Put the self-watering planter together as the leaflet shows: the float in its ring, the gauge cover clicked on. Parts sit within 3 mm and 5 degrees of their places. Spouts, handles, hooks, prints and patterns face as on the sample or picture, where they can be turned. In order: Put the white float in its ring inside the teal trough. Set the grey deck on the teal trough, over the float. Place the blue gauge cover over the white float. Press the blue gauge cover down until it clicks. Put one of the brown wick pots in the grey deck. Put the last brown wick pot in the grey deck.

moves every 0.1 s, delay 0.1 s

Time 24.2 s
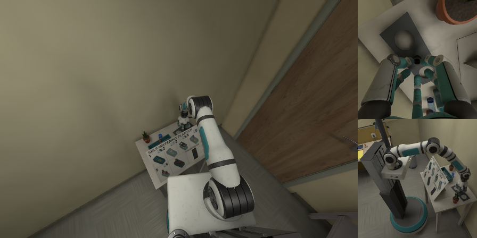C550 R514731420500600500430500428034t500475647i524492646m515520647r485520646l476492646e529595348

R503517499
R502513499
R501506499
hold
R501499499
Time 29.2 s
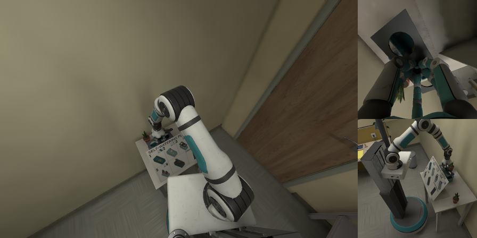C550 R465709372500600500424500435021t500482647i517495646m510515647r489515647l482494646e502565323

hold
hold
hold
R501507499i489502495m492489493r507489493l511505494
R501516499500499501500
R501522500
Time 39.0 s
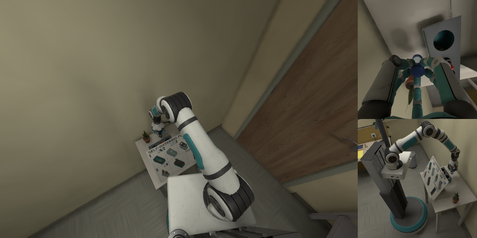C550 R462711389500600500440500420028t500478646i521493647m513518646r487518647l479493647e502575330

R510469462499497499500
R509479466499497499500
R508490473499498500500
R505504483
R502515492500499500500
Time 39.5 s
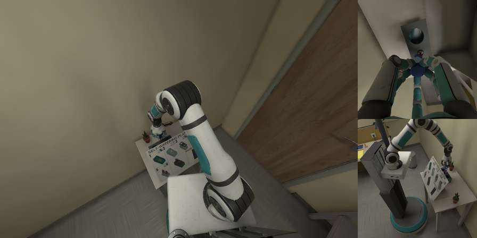C550 R466697371500600500443500418028t500478646i521493647m513518646r487518647l479493647e506557318

R501518497
R501515499
R502512500
R502511499
R501506499
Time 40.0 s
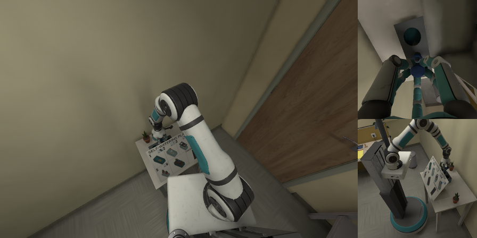C550 R467706369501600500444500417028t500478646i521493647m513518646r487518647l479493647e504561321

R501502499
hold
hold
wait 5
R501500500499500500500
R501501500
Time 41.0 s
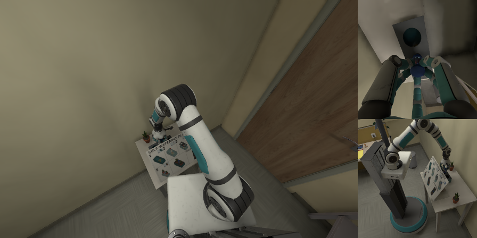C550 R467708369501600500444500417028t500478646i521493647m513518646r487518647l479493647e503562321

R501501499
R501502499r508490494l514504493
R501504499
R501505499
R501505499
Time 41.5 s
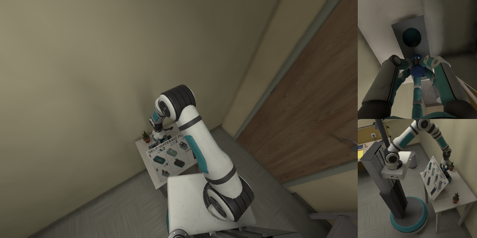C550 R467709370501600499444500417028t500478646i521493647m513518646r487518647l480493647e503564322

R501504499
R501504499
hold
hold
hold
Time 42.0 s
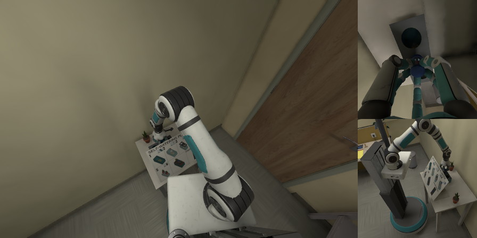C550 R467712369501600499444500417028t500478646i521493647m513518646r487518647l480493647e502566323

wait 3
Rt500504498i493503497m496495497r504495497l507502497
Rt500501500i499500500m500499500r500499500l501500500
Rt500499500i501500500m500501500r500501500l499500500
R501499499
Rt500499499i501500499m500501499r500501499l499500499
Rt500499500m501501500r499501500
Rt500496500i503499500m502502500r498503500l497499500
Rt500497500m502502500r498502500
Rt500499500i503499500m501501500l497499500
Rt500500501
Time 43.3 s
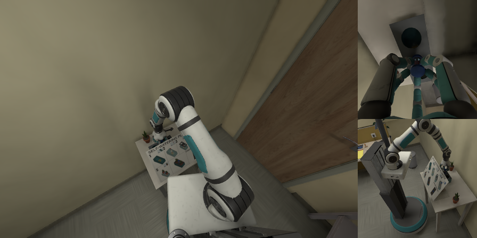C550 R467712369501600499444500417037t500474646i524492647m516522647r484521647l476492647e502566323

hold
Rt500499500
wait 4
R501493499
R501488499
R502486499501500501500
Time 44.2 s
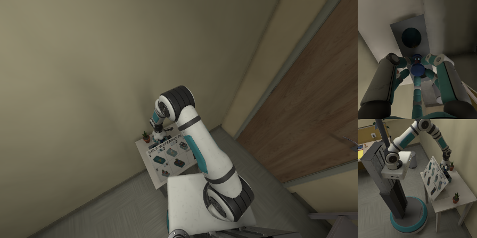C550 R467710369501600499444500417038t500473646i526492647m516522647r484522647l474492647e503564322

R502488499
R501492499
hold
R501499499
hold
Rt500501500i498501500m499499500r501499500l502501500
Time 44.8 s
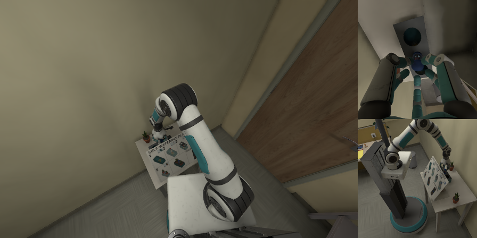C550 R467707369500600500444500417038t500473646i526492647m516522647r484522647l474492647e504562321

Rt500505500i494502500m497496500r504496500l505502500
R501500499t500508500i491503500m495493500r505493500l508503500
Rt500510500i489503500m494491500r507491500l510503500
R501501499t500511500m493491500r507490500l511503500
Rt500505500i494502499m497495499r504495499l506502499
R502501499t500505500i495502499m497496499r503496499l505502499
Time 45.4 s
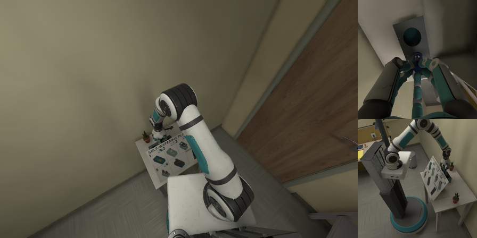C550 R467707369500600500444500417016t500484647i516495647m510513647r491513648l484495647e503562321

R502502499t500503498i494502497m497496497r504495497l506502497
R501503499t500501500i499500500m499499500r501499500l501500500
R501506499t500502499i498501499m499499499r501498499l502500499
R501509499t500505498i493502497m496495497r504495497l506502497
R501513499t500509495i488504493m493490493r507490493l512504493
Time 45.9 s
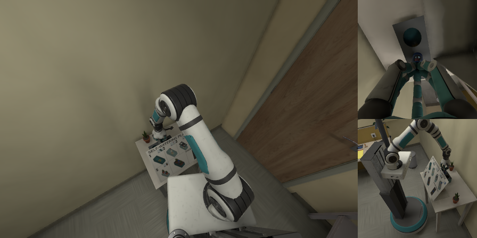C550 R467708370500600500444500417007t500488646i511496646m507510646r494509646l489496646e503563322

R501515498t500509495i486504492m492489492r508488492l513504492
R501517498
R502518498t500508496m492490493
Rt500509495i487504492m492489492r507489492l513504492
hold
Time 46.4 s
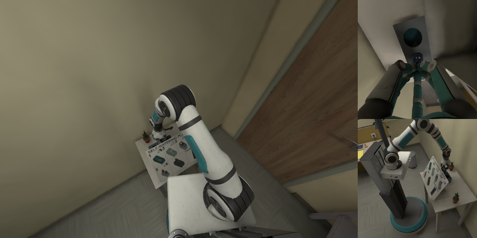C550 R466709371500600501444501417004t500490645i509497645m506508645r495508645l491497645e502564324

hold
R501505497t500505497i491502494m494492494r505492494l509502494
R501493497t500489501i507497500m504506500r495506500l493497500
R500480498501498501500t500470503i524492502m515521502r483522502l476492502
R498471500504496504500t500468502i529491502m516523502r480527502l471491502
R492475503507494506500i526492502m515521502l475492502
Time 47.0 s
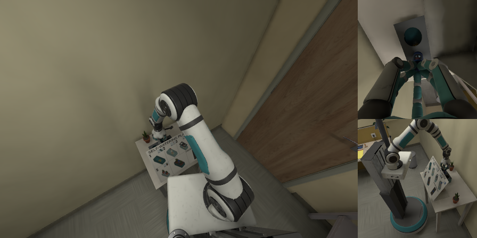C550 R467705369500600501445501417022t500478646i516494645m511515645r490514645l483494645e504560320

R484484507509492506500
R478493510510490506500l493498500
R474498512509489506500
R471500513507487503500
R469501514504486500500
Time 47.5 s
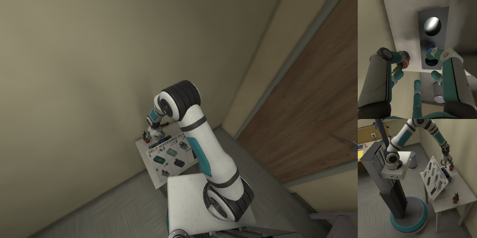C550 R456698375487598515459509409071t500456647i542487647m526535647r474535646l459486647e504556316

R469501514499486497500
R470500514495487494500
R472500514493489492500
R474500513492491491500
R476499511493492493500
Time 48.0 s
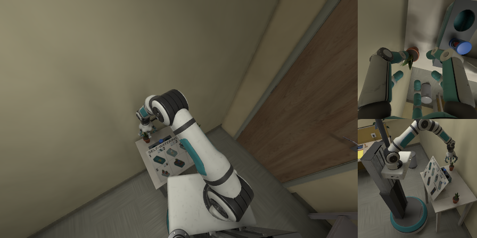C550 R439699383492599509483507402072t500456647i542486647m526536647r474535646l458486647e496569320

R480499509495494495500
R489499505497497498500
hold
hold
hold
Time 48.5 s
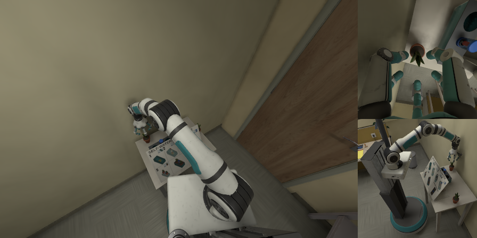C550 R431699386500600499493499400072t500456647i542486647m526536647r474535646l458486647e491581324

hold
R501512499
R501525499
R501535499
R501539499
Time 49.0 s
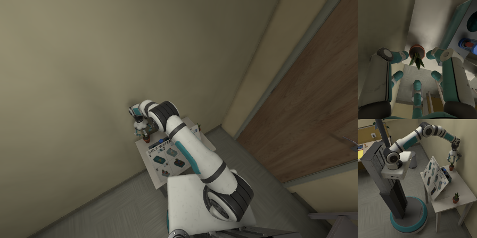C550 R431705387500600499492499400072t500456647i542486647m526536647r474535646l458486647e489585325

R502540498
R501536499501500500500
R501528499
R501520499
R501510499
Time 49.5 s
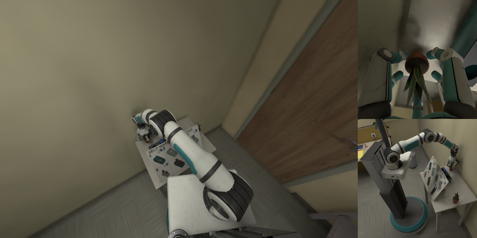C550 R431725386500600500493500400072t500456647i542486647m526536647r474535646l458486647e487600327

hold
hold
hold
hold
hold
hold
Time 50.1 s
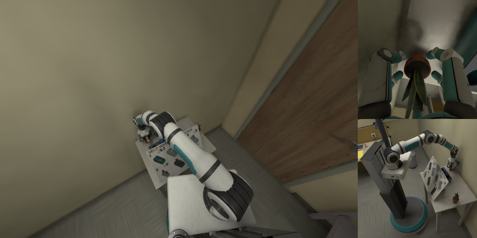C550 R431728386500600500492500400072t500456647i542486647m526536647r474535646l458486647e487602328

hold
Rt500504500i496501500m498497500r502497500l504501500
Rt500506500i495502500m497496500r503496500l505502500
Ri495502500m497496500l505502500
Rt500506500i495502500m497496500r503496500l505502500
Rt500505500i495501500m497496500r503496500l505501500
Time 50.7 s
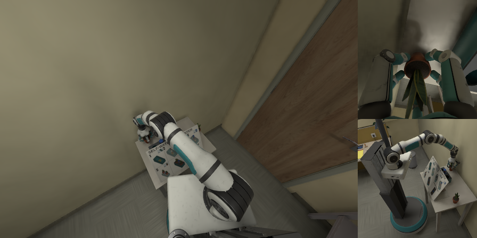C550 R431728386500600500492500400062t500462647i537488647m523532647r477532647l463488647e487602328

Rt500506500i495501500m497495500r500501500l505501500
Rt500502500i499500500m499499500r501499500l501500500
Rt500504498i494502498m496495498r504494498l506502498
Rt500508497i490503496m493490496r507489496l511503496
Rt500510496i487504495m491488494r509488495l514504495
Rl513504495
hold
Rr508489496
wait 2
R502488499
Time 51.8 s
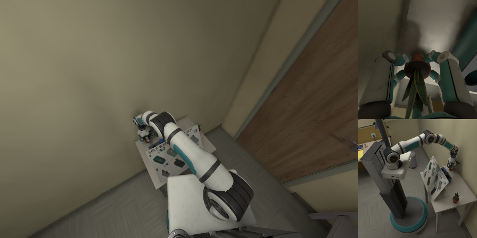C550 R431728386500600500492500400057t500465647i534489646m522530647r478530646l466489647e487602328

R502475498500502500500
R504463496500504500500
R508458492500506500500
R514460485500507500500
R521467477500508500500
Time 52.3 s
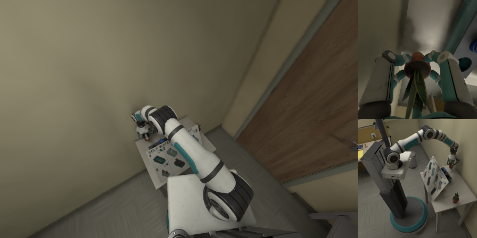C550 R432714385500600500487500401057t500465647i534489646m522530647r478530646l466489647e489589325

R528479470500509500500
R532489465500510500500
R533498465500509500500
R530502468499507500500l512505496
R524503474499505499500
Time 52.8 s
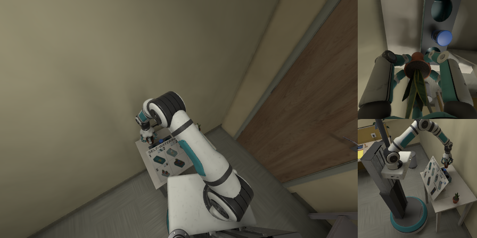C550 R447705369499600501470501405057t500465647i534489646m522530647r478530646l466489647e495567318

R517502481500503499500
R509501489
hold
hold
hold
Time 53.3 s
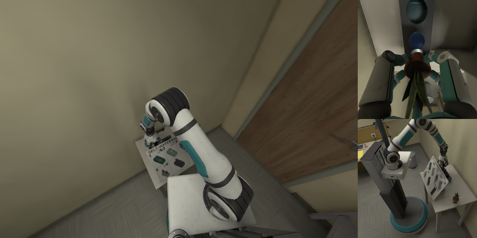C550 R454706361500600501465501406057t500465647i534489646m522530647r478530646l466489647e497562316

hold
hold
R502508500
R502517500
R501523499
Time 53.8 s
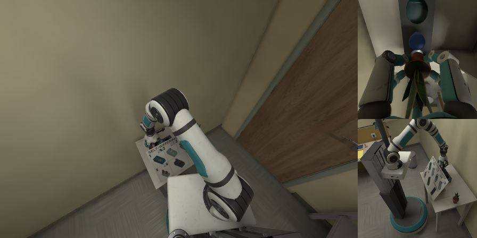C550 R454709361500600501465501406057t500465647i534489646m522530647r478530646l466489647e496563317

R501525499
R501523499
R501517499
R501511499
R501507499
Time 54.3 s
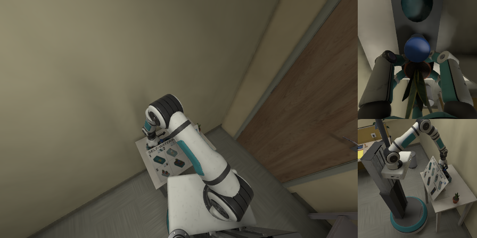C550 R454722361500600500465501406057t500465647i534489646m522530647r478530646l466489647e492573321

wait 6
Rt500505498i494502498m496494498r504494498l506503498
Rt500501500i499500500m500499500r500499500l501500500
Rt500499500i501500500m500501500r500501500l499500500
Rr500501500
Rt500499500i501500500m500501500r500501500l499500500
Rt500499500m501501500r499501500
Rt500495500i504498500m503504500r497504500l495498500
Rt500495500i504498500l496498500
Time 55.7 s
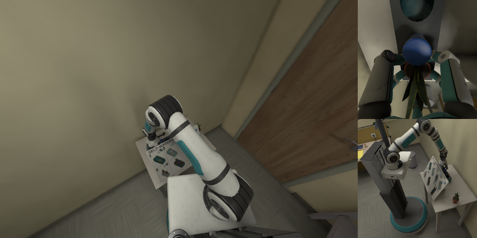C550 R454723361500600501465501406062t500463647i536489647m523532647r476533647l463488647e492574321

Rm502502500r498502500
Rm500499500r500499500
R501496499t500499500i502500500m500499500
R501486499t500498500i503499500m501501500r500501500l498500500
R501473499i502499500r500501500
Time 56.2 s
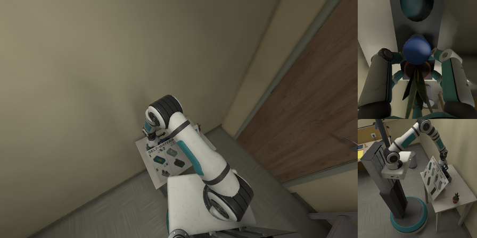C550 R454722361500600501465501406069t500458647i540487647m525534647r475535647l459487647e492573321

R502462499
R502456500
R502455500
R502456501500501500500
R504454504
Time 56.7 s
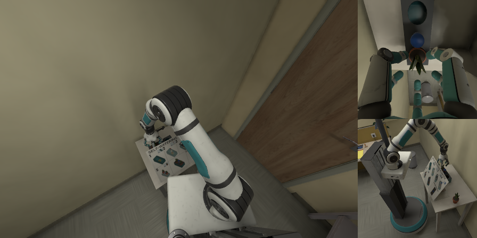C550 R455700361500600501465501406072t500456647i542486647m526536647r475536647l458487647e498560315

R506452508500502500500
R511452513499504500500
R515455519499505500500
R520465527500507500500
R524476534500508500500
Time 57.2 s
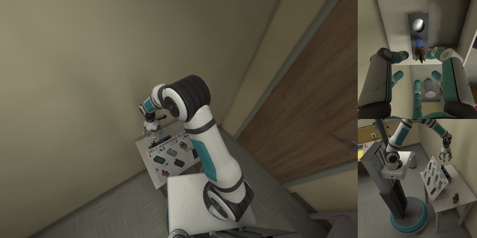C550 R460675369500600501459500409072t500456647i542486647m526536647r475536647l458487647e509547309

R528490538500509500500
R530501540500510500500
R532510539500510499500
R534514537500509499500
R538515532500509500500
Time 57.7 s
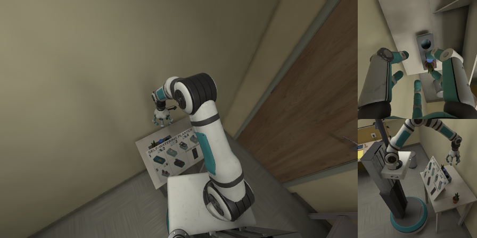C550 R475675390500600500443500418072t500456647i542486647m526536647r475536647l458487647e515550317

R541515528501510500500
R544515523501510500500
R546516520501509500500
R548516516501509500500
R549516513500510500500
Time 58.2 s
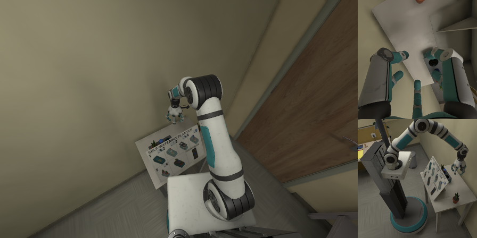C550 R499684405500600500429500429072t500456647i542486647m526536647r475536647l458487647e524557328

R549515510500510500500
R550514507501510500500
R551515504501510500500
R551515502500509500500
R550514501500509499500
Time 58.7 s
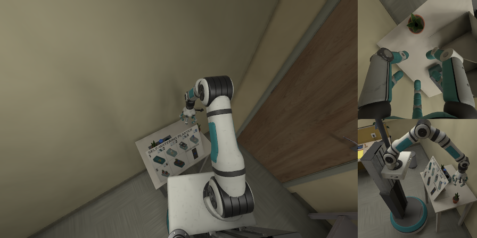C550 R526693409499600500417499444072t500456647i542486647m526536647r475536647l458487647e535561334

R547513500500509499500
R539510499500508500500
R529507499500506500500
R516504499
hold
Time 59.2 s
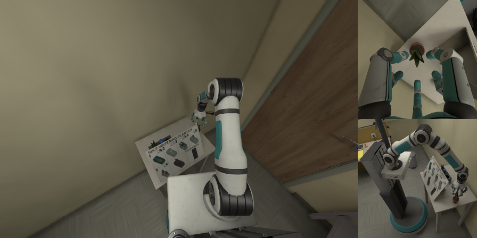C550 R546699410499600499410499456072t500456647i542486647m526536647r475536647l458487647e546564337

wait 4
R500499499
hold
hold
hold
R501511499
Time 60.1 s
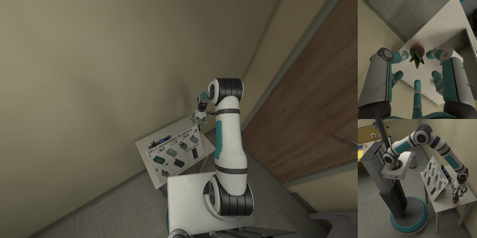C550 R546699410500600500410500456072t500456647i542486647m526536647r475536647l458487647e547565337

R501524498
R501535498
R500540500501500500500
R500540499
R501536499
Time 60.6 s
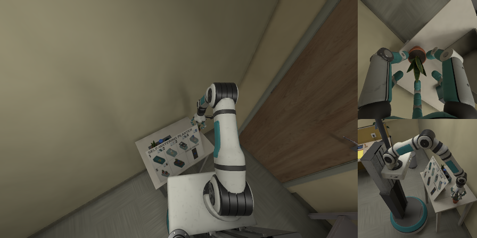C550 R546714410500600500410500456072t500456647i542486647m526536647r475536647l458487647e546574343

R501529499
R501520499
R500510498
hold
hold
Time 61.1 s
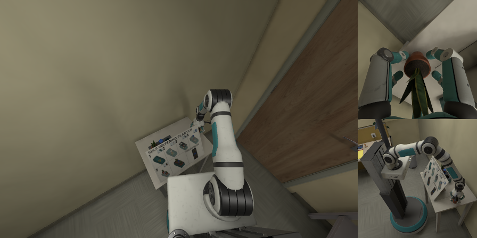C550 R546728409500600500410500456072t500456647i542486647m526536647r475536647l458487647e547584347

hold
R501499500
hold
Rt500503500i498501500m498498500r501498500l503500500
Rt500506500i495502500m496495500r503495500l506501500
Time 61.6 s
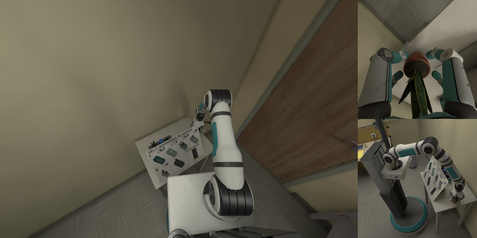C550 R546728410500600500410500456072t500456647i542486647m526536647r475536647l458487647e547584347

Rt500506500i495502500
Rt500506500i495502500m497495500r503495500l506502500
Rt500506500i495502500m497495500r503495500l506502500
Rt500501500i495502500m496495500r501499500l501501500
Rt500500499i494502499m499499499l500500499
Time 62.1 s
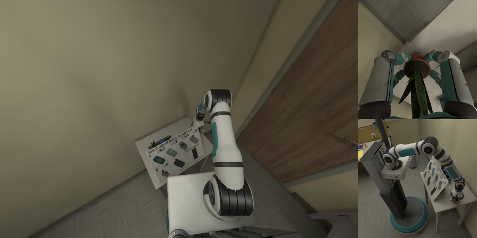C550 R546728410500600500410500456059t500463648i535489647m522530647r478531647l464488648e547584347

Rt500506498i496501499m497495498r504495498l507502498
Rt500510497i493502497m495492496r507490496l513504496
Rt500513496i488504495m492488495r510487494l517505494
Rt500511496m491488495r509487495
hold
Rr508487495l515504495
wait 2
R496490498
R489482497500499500500
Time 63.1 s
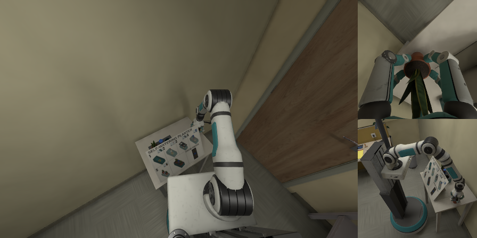C550 R546728409500600500410500456056t500465647i533490647m521529647r478530647l465489647e546583347

R475481496500497500500
R463484495500496500500
R455484494500497500500
R451484492500498500500
R451483490500498500500
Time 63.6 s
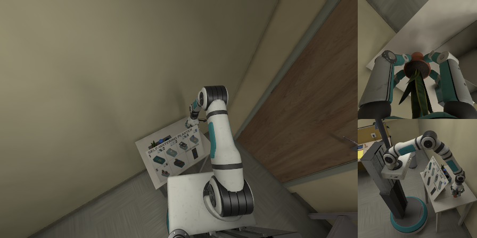C550 R531719407500600500412500452056t500465647i533490647m521529647r478530647l465489647e538577344

R452483486500498500500
R454482482
R456482478499499500500
R459483473
R461483469500498501500
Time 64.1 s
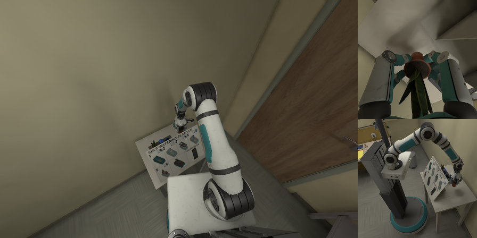C550 R504710399501600500414501450056t500465647i533490647m521529647r478530647l465489647e524569337

R464483467500497501500
R467484466
R471489470500497500500
R476495476500497500500
R485505484
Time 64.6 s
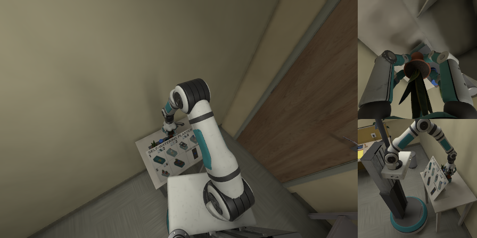C550 R485703382501600500416501446056t500465647i533490647m521529647r478530647l465489647e514560326

R493513491
R498510496
Rr507487495l514505495
hold
hold
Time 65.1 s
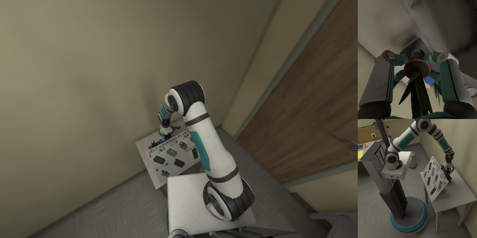C550 R480707378501600500417501445056t500465647i533490647m521529647r478530647l465489647e510562325

hold
R501508499
R502517499
R502523499
R501525499
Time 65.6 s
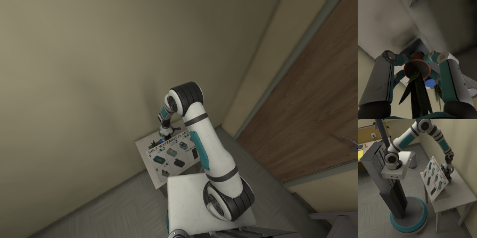C550 R480710378501600500417501445056t500465647i533490646m521529647r478530647l465489647e509564327

R501522499
R501517499
R501511499
R501507499
R501503499
